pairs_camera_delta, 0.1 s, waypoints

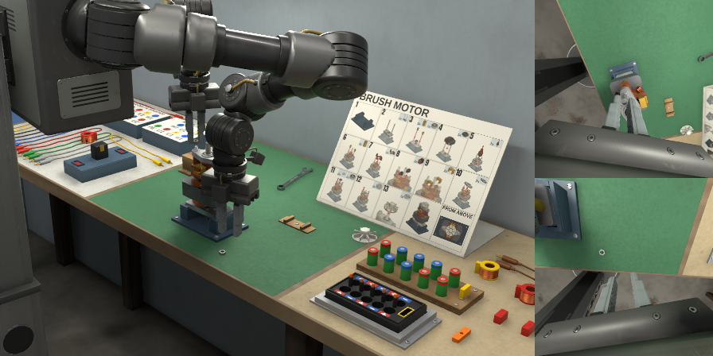R -77 105 1533, -2 92 40, 89 19 -41, 25. L -164 -93 1690, -2 92 39, 96 -10 27, 12. Base. Camera 1678, 1 -92 -40

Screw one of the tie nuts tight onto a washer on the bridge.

R: position x=+0 y=-1 z=+0 rotation rx=+0.0 ry=+0.3 rz=-0.3 | L: position x=+0 y=+1 z=+4 rotation rx=+0.2 ry=+0.6 rz=+0.3 grip=-3 | base forward=+0 left=+0 turn_left=+0.0
